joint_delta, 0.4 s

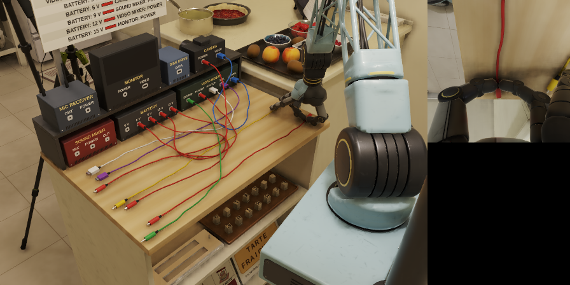R joints 53 42 -2 112 -1 15 -49, 430 -545 4, 8 -17 -98, 99 -8 10, 2, tips 0 -15 157, 30 125 157, 0 10 160, -30 125 157. Torso joints 493. Camera -56 687 832, 48 -65 -59, -81 -59 0

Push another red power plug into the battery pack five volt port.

R501500501501500498500498t500507497i500489509m500488493r500489509
